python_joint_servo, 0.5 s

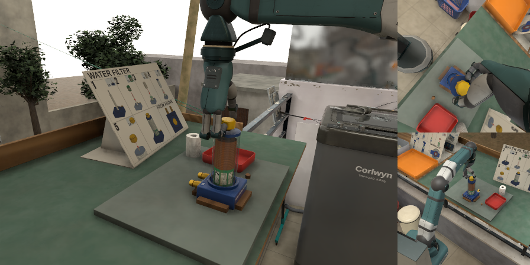R joints 1 27 62 91 -76, 579 -42 187, -16 -58 -80, 21 77 -60, 38, tips 15 19 125, 23 71 96, 4 73 100. Torso joints 572. Base. Camera 477 495 351, 28 -90 -32, -95 -31 4
arm.servo_j([0.026, 0.476, 1.073, 1.592, -1.328])
arm.gripper.move(0.038)
arm.move_thumb(0.015, 0.019, 0.125)
arm.move_index(0.023, 0.071, 0.096)
arm.move_middle(0.004, 0.073, 0.100)
torso.move(0.572)
base.move(0.000, 0.000, 0.000)

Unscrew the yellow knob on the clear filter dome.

arm.servo_j([0.087, 0.520, 1.008, 1.617, -0.269])
arm.move_thumb(0.015, 0.018, 0.124)
arm.move_middle(0.004, 0.074, 0.100)
